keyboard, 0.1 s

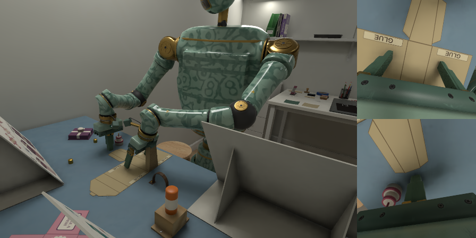R -279 442 812, 0 100 -2, -65 -1 -76, 0. L -144 438 722, -32 92 21, 54 0 84, 100. Base. Camera 454, 1 34 94, 100 -4 0

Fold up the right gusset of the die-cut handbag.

R> d4 r1 s2 L> f1
